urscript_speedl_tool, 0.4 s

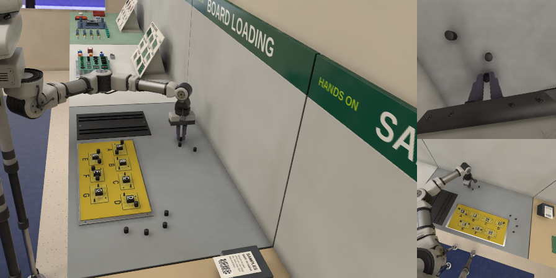R -52 857 1552, 0 100 0, -96 0 -30, 14. Base. Camera 1729, 4 48 88, 100 -9 0

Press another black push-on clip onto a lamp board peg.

speedl(in_tool([0.045, 0.104, -0.086, 0.00, 0.00, 0.00]), a=5)
rq_move(255)
set_base([0.000, 0.000, 0.000])
